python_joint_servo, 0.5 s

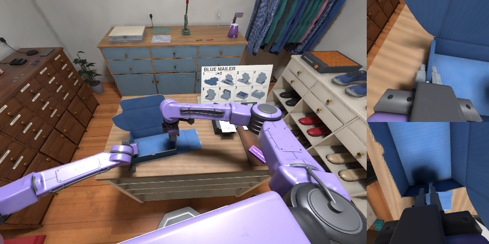R joints 76 29 91 94 -71 -102 10, 493 -71 935, 0 0 -100, 100 -5 0, 15. L joints 69 48 79 115 -133 -78 104, 522 153 892, 63 1 -78, -5 -100 -5, 15. Torso joints 828. Base. Head -16 52. Camera 118 -19 1538, 60 -17 -79, -27 -96 0
right.servo_j([1.326, 0.507, 1.583, 1.635, -1.237, -1.784, 0.171])
right.gripper.move(0.015)
left.servo_j([1.211, 0.837, 1.387, 2.001, -2.319, -1.361, 1.823])
left.gripper.move(0.015)
torso.move(0.828)
base.move(0.000, 0.000, 0.000)
head.move(-0.274, 0.907)

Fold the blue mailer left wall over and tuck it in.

right.servo_j([1.323, 0.503, 1.586, 1.620, -1.238, -1.782, 0.160])
left.servo_j([1.195, 0.809, 1.372, 1.960, -2.337, -1.356, 1.827])
left.gripper.move(0.010)
torso.move(0.827)
